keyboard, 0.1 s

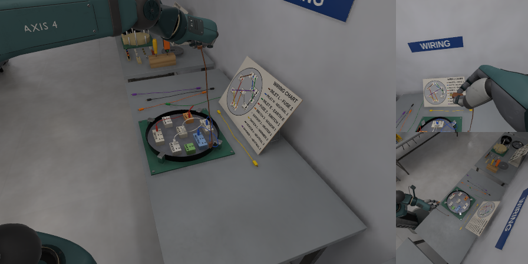R 4 224 624, -2 67 74, 100 -2 5, 1, tips 15 35 125, 16 58 126, 7 44 64. Base. Camera 766, 0 65 76, 100 0 0

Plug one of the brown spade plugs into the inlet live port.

> x1 B 0 0 -3.4
